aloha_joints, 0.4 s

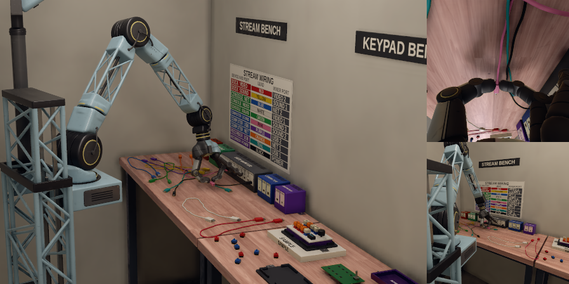R joints -24 33 -19 114 -9 35 30, 658 11 29, 4 -27 -96, 96 -24 10, 5, tips 0 -16 158, 30 121 159, 0 12 160, -30 122 159. Torso joints 468. Base. Camera -899 -2158 818, 57 79 -23, 81 -58 1
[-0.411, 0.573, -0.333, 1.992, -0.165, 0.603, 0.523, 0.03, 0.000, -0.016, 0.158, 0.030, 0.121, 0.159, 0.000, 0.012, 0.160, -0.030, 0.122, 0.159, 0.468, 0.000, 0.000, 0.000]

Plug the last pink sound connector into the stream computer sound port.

[-0.392, 0.408, -0.316, 2.021, -0.232, 0.686, 0.361, 0.00, 0.000, -0.011, 0.155, 0.030, 0.111, 0.167, 0.000, 0.003, 0.156, -0.030, 0.116, 0.165, 0.468, 0.000, 0.000, 0.001]
